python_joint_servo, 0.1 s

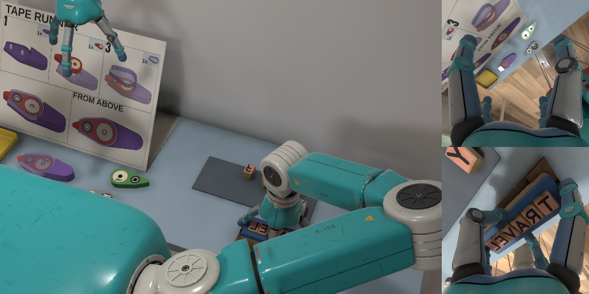R joints 86 79 -99 125 -94 65 65, 373 -314 841, 2 0 -100, -100 3 -2, 40, tips 0 -26 122, 78 0 120, 0 28 121, -79 0 121. L joints 121 46 -84 83 -57 97 -27, 449 106 1140, 0 0 -100, 0 -100 0, 126, tips 0 73 123, 73 0 123, 0 -73 123, -73 0 123. Torso joints 389. Camera -290 -435 1809, 64 24 -73, 35 -94 0
right.servo_j([1.508, 1.380, -1.721, 2.185, -1.635, 1.127, 1.135])
right.gripper.move(0.040)
right.move_thumb(0.000, -0.026, 0.122)
right.move_index(0.078, 0.000, 0.120)
right.move_middle(0.000, 0.028, 0.121)
right.move_ring(-0.079, 0.000, 0.121)
left.servo_j([2.118, 0.804, -1.466, 1.452, -1.003, 1.685, -0.466])
left.gripper.move(0.126)
left.move_thumb(0.000, 0.073, 0.123)
left.move_index(0.073, 0.000, 0.123)
left.move_middle(0.000, -0.073, 0.123)
left.move_ring(-0.073, 0.000, 0.123)
torso.move(0.389)

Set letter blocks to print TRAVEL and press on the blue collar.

right.servo_j([1.487, 1.365, -1.731, 2.171, -1.651, 1.110, 1.135])
right.gripper.move(0.025)
right.move_thumb(0.000, -0.001, 0.108)
right.move_index(0.076, 0.000, 0.121)
right.move_middle(0.000, -0.008, 0.102)
left.servo_j([2.118, 0.799, -1.467, 1.442, -1.003, 1.689, -0.471])
